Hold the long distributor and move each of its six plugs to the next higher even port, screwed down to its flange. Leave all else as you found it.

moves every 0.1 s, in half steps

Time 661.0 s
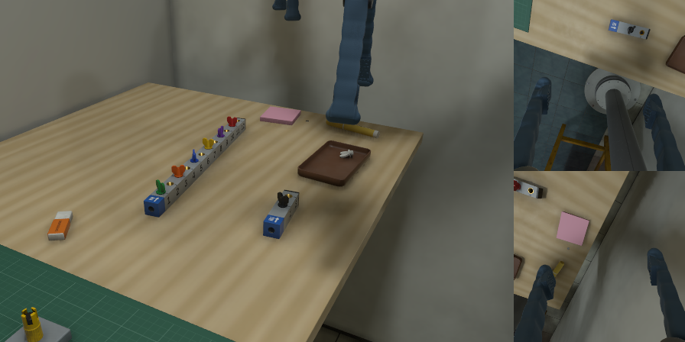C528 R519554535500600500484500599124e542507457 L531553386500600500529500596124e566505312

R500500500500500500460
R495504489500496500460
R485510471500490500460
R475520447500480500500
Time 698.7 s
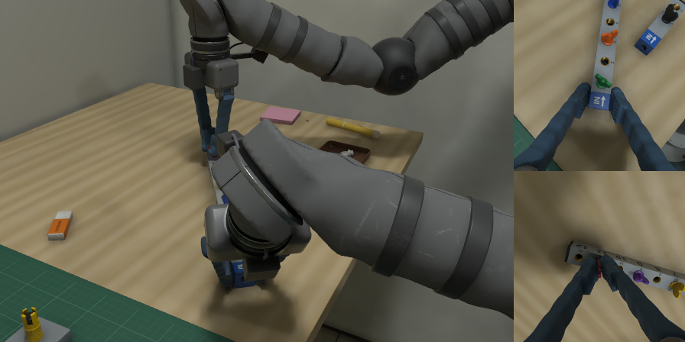C528 R484599450500600500570500429005e562562460 L500605373489581557598500520024e588563315

R500500500498350501500
R500500500500350500500
R500498500499350498500
R500500500500350500500
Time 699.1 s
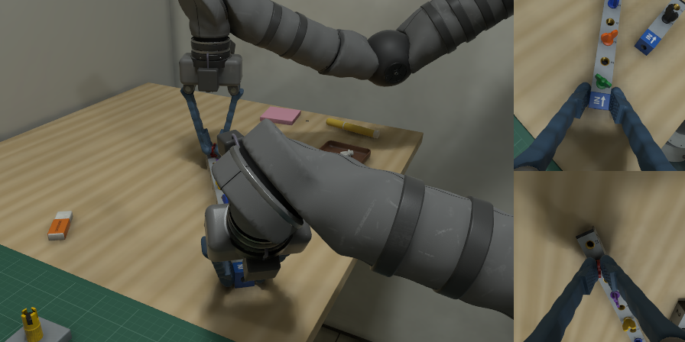C528 R484599450500600500600500505005e562560468 L500605373489581557598500520024e588563315

R500500500499358498523
R500500500500398500500
R502500501500442500500
hold
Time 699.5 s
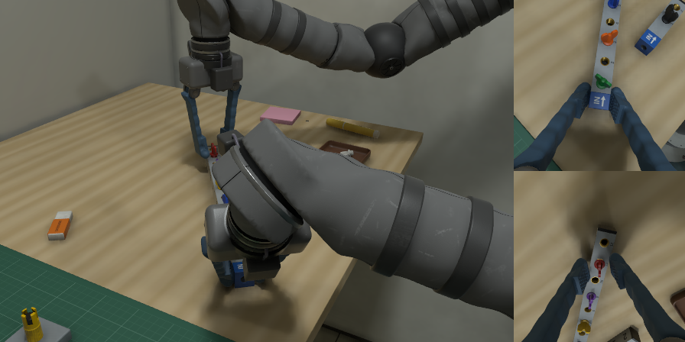C528 R484599449500600500583500556029e561558473 L500605373488581557598500520024e588563315

R501500502
hold
R500500500500508500500
R500500500500548500500
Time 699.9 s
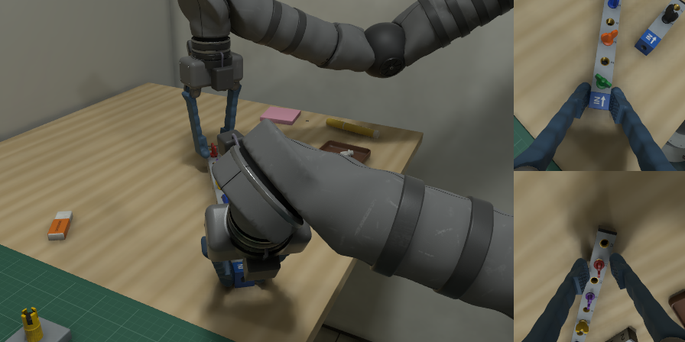C528 R484599450500600500583500556029e561558474 L500605373488581557598500520024e588563315

R500500500500592500500
R499500498500628500500e505512465
R500500500500644500500
R500500500500648500500
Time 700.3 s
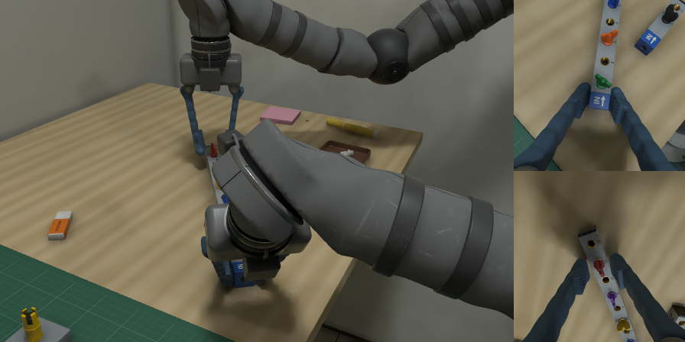C528 R484599450500600500600500491029e561560469 L500605373488581557598500520024e588563315

R500500500500650500500
R500500500500650500500
R500500500502650499500
R500500500502650499500
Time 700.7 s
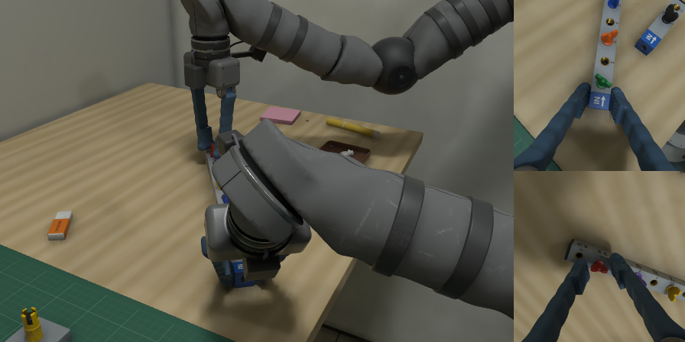C528 R484599450500600499560499420029e562562461 L500605373488581557598500520024e588563315

R500500500502650499500
R500500500502650499500e504500447
R502500499502648499500e504498449
R500500500502648499500e503496451
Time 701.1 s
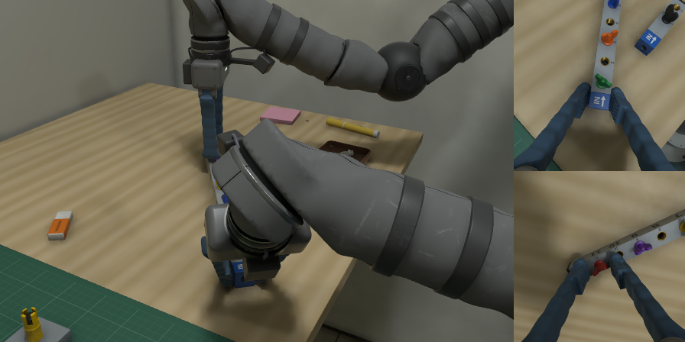C528 R484599450500600499481499402029e563562452 L500605373488581557598500520024e588563315

R499500498502642499500e503494453
R500500500502604499500
R500500500
hold
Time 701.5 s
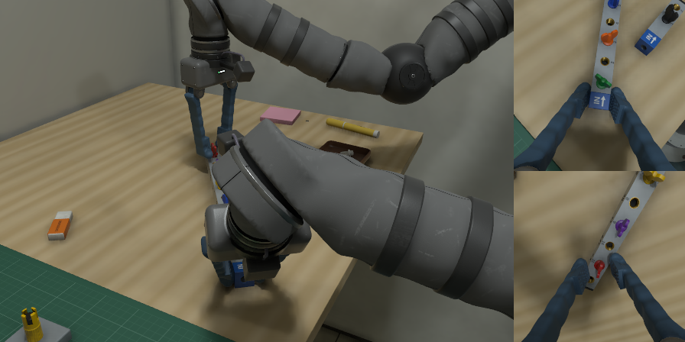C528 R484599450500600500432500427029e563561446 L500605373488581557598500520024e588563315

R500500500500504500471
hold
R500500500500500500500
hold
hold
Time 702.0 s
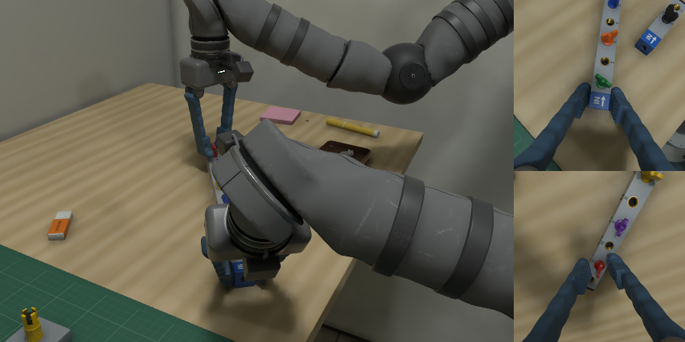C528 R484599450500600500431500427014e563561446 L500605373488581557598500520024e588563315

hold
hold
hold
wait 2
R500500500500460500500
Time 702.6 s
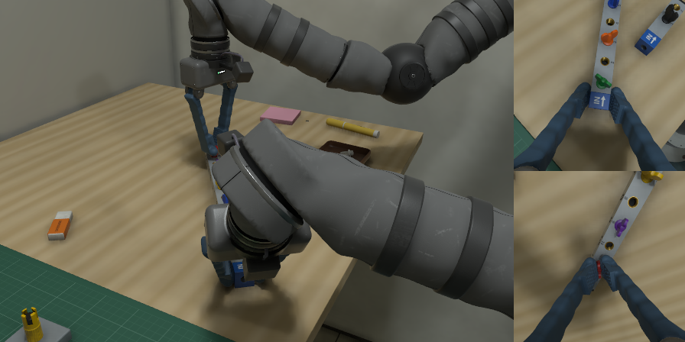C528 R484599450500600500432500427005e563561446 L500605373488581557598500520024e588563315

R500500500500418500500
R500500500500384500500e500506535
R500500500500374500500e500506544
R500498500500370500500
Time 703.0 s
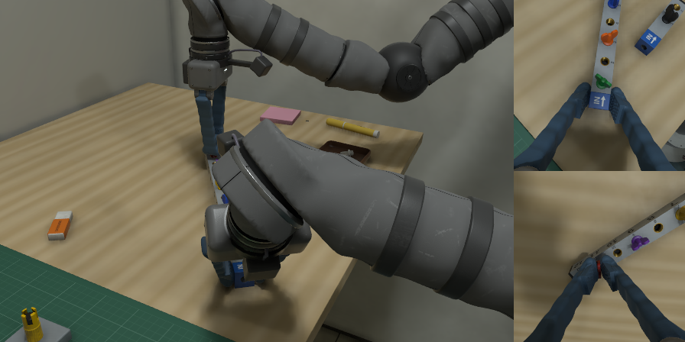C528 R484599450500600501485501401005e563562450 L500605373488581557598500520024e588563315

R500498500498370501500
R500498500498368501500
R500498500498376501500
R500496500500410500500
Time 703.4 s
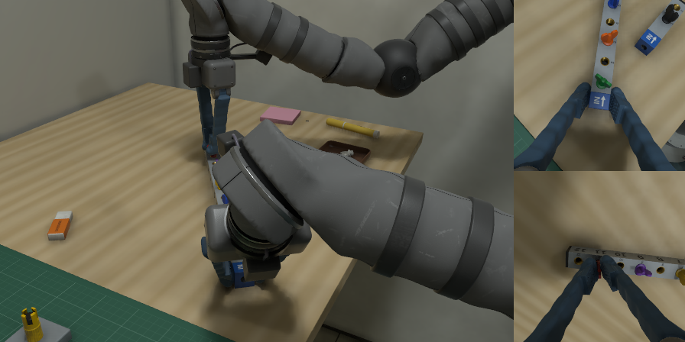C528 R484599450500600500554500416005e563562457 L500605373488581557598500520024e588563315

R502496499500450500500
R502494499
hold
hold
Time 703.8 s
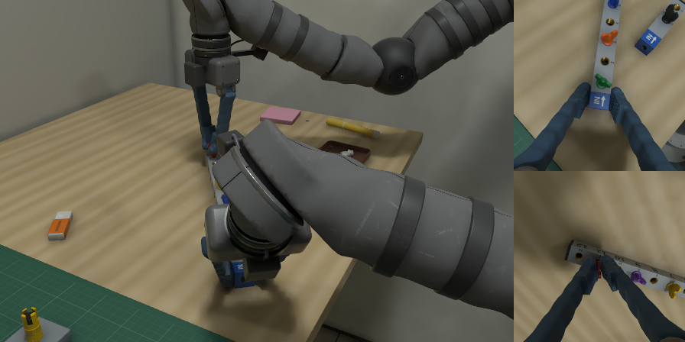C528 R485598450500600500565500424005e562562460 L500605373488581557598500520024e588563315

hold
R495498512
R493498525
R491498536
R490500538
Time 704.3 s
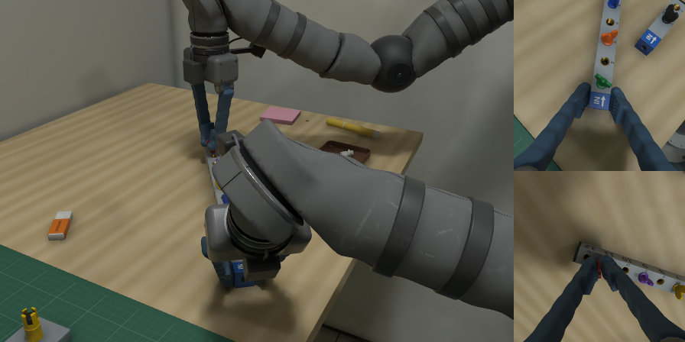C528 R484598453500600500565500424005e562561461 L500605373488581557598500520024e588563315

R493500533
R494500523
R498500513
hold
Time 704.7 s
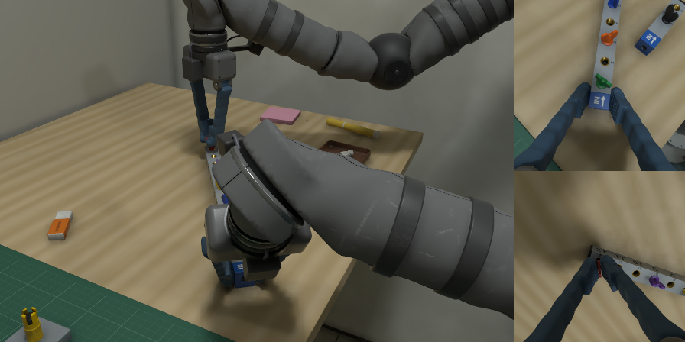C528 R483598457500600500565500424005e561561463 L500605373488581557598500520024e588563315

R499500502
hold
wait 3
R501500498
hold
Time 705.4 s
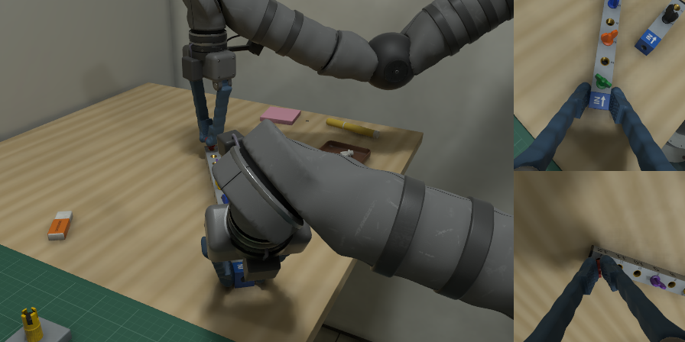C528 R483598457500600500565500424004e561560463 L500605373488581557598500520024e588563315

R502502499
R500504500
R500506500
hold
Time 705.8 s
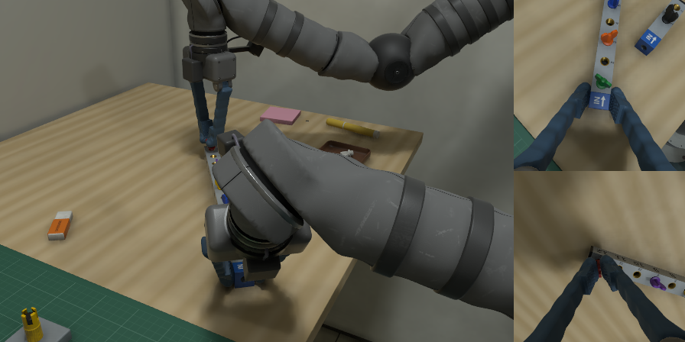C528 R483598457500600500565501424004e561561463 L500605373488581557598500520024e588563315

hold
hold
R500502500500544500500
R500502500500590500500
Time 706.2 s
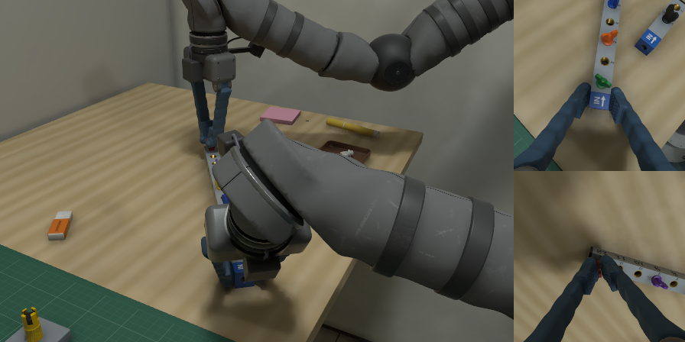C528 R483599457500600500557500418004e562561462 L500605373488581557598500520024e588563315

R500502500500628500500e500500456
R500502500500644500500e501498454
R500502500500648500500
R500502500500648500500
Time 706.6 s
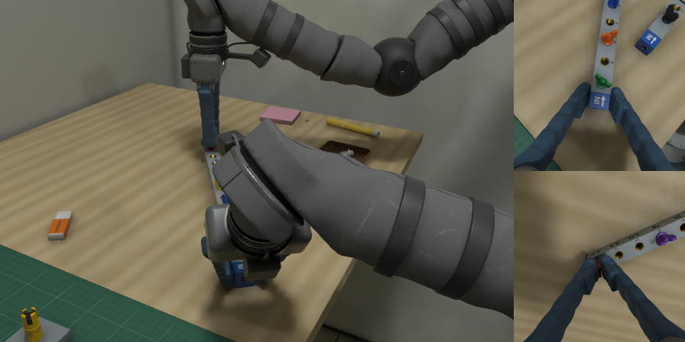C528 R483599457500600500483500402004e562561455 L500605373488581557598500520024e588563315

R500502500500646500500
R502502499499646498500e499492459
R502502499499646498500e498492465
R500502500499646498500e498492471
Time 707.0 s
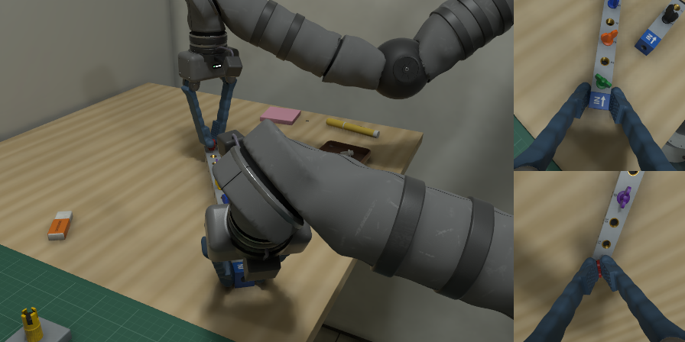C528 R483599457500600500416500445004e562560448 L500605373488581557598500520024e588563315

R500502500500646500500e498492471
R500502500500646500500e499492475
R500502500500648500500e500492477
R500502500499648498500e498492480
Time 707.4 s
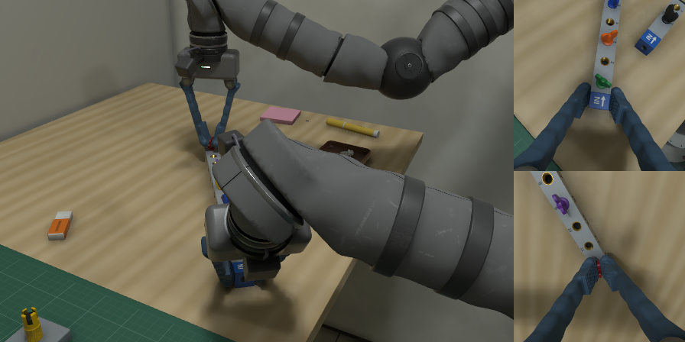C528 R483599457500600500403500524004e561558443 L500605373488581557598500520024e588563315

R500502500499648498500e499492482
R502502499500646500500e499492484
R502502499500646500500e500494485
R502502499500646500500e501494487
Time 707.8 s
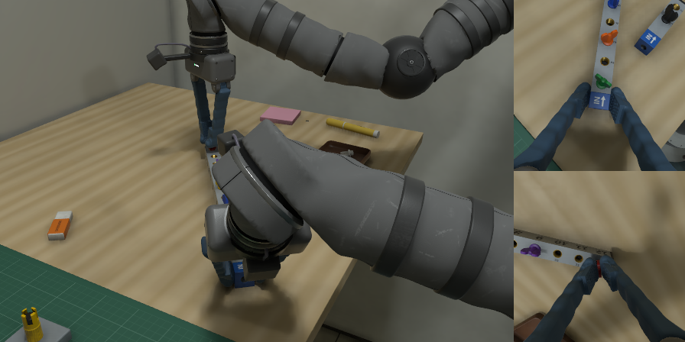C528 R483599457500600500451500587004e561557440 L500605373489581557598500519024e588563315

R500502500500646500500e499494488
R500502500500648500500e499494490
R500502500500648500500e499494490
R500502500500648500500e500496492
